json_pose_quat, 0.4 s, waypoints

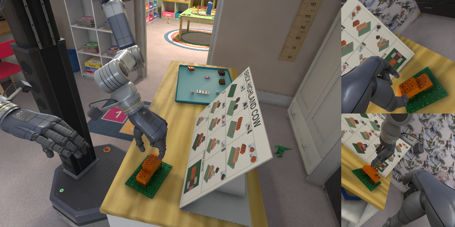R 345 -278 927, 43 8 -90, 85 30 44, 96, tips 15 -12 123, 21 106 124, 4 106 125, -13 107 122, -28 104 102. L 506 -136 877, 3 2 -100, -100 -2 -3, 27, tips 15 -18 124, 14 -76 125, 6 -43 74, -10 -40 63, -21 -39 59. Base. Camera 717 -455 1311, -35 71 -61, 88 48 6
{"right": {"position": [0.345, -0.278, 0.927], "rotation": [0.157, 0.567, 0.792, 0.163], "gripper": 0.096, "thumb": [0.015, -0.012, 0.123], "index": [0.021, 0.106, 0.124], "middle": [0.004, 0.106, 0.125], "ring": [-0.013, 0.107, 0.122], "little": [-0.028, 0.104, 0.102]}, "left": {"position": [0.506, -0.136, 0.877], "rotation": [0.017, -0.714, 0.700, -0.002], "gripper": 0.027, "thumb": [0.015, -0.018, 0.124], "index": [0.014, -0.076, 0.125], "middle": [0.006, -0.043, 0.074], "ring": [-0.010, -0.040, 0.063], "little": [-0.021, -0.039, 0.059]}, "base": [0.000, 0.000, 0.000]}

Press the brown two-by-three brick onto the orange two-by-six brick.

{"right": {"position": [0.346, -0.278, 0.928], "rotation": [0.155, 0.569, 0.791, 0.162]}, "left": {"position": [0.502, -0.046, 0.897], "rotation": [0.017, -0.714, 0.700, 0.002], "ring": [-0.010, -0.040, 0.065], "little": [-0.021, -0.039, 0.060]}}
